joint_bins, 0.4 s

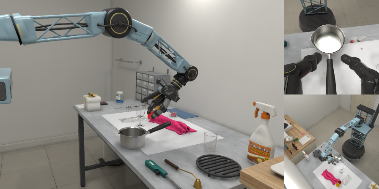R joints 2 75 6 48 5 97 -77, 788 54 160, -64 16 -75, 21 98 3, 45, tips 0 -35 176, 30 125 157, 0 33 178, -30 125 157. Torso joints 612. Camera 197 -891 479, 48 86 -20, 87 -48 2

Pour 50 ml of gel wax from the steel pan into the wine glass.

127 162 130 89 127 145 126 75 128 128 128 128 128 128 128 128 128 128 128 128 128
